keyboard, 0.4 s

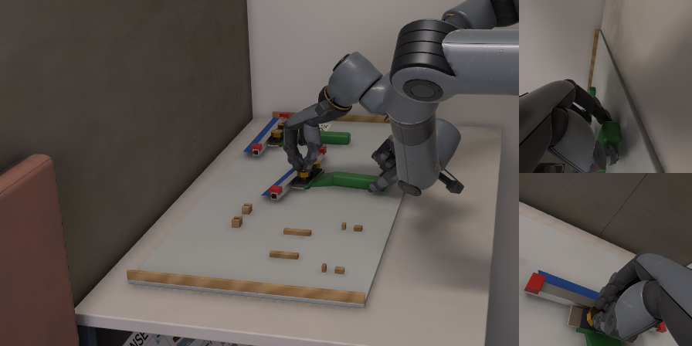R 57 594 1589, -5 100 2, -74 -5 67, 5, tips 17 35 124, 24 56 124, 6 57 124, -13 40 67. L 198 625 1553, -62 71 32, -28 18 -94, 10, tips 14 -28 123, 25 -65 126, 6 -45 63, -14 -43 56. Camera 650, -2 36 93, 100 5 0

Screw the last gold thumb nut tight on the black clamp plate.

R> a1 w2 e49 z2 thumb 1 -1 0 index 0 -1 -1 middle 0 2 1 L> x10
